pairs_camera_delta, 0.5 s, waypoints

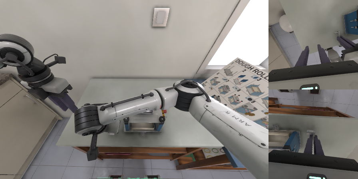R -125 198 463, -2 46 89, -99 -10 3, 7. L -290 86 402, 0 70 72, 98 14 -14, 37. Base. Head 0 46. Camera 526, 0 -70 -72

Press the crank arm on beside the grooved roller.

R: position x=+26 y=+13 z=-85 rotation rx=-7.2 ry=+23.1 rz=+35.3 grip=-7 | L: position x=+0 y=+0 z=+0 | base forward=+0 left=+0 turn_left=+0.0 | head pan=-0.1 tilt=+0.0
